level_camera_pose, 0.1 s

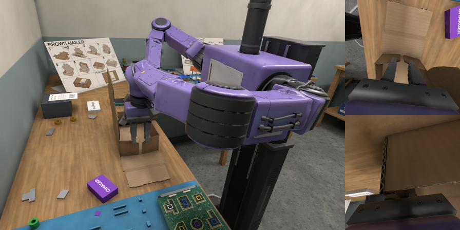R -185 431 766, -54 82 -19, 35 1 -94, 14. L -83 381 573, -3 100 -1, -94 -3 -35, 32. Base. Camera 455, 3 45 89, 100 -6 0
R454608442446582481535501406014 L479595393497600499406497465032 B500500500

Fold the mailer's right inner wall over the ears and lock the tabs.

R453610441444581482533502406011 L479597393498600499406498466034
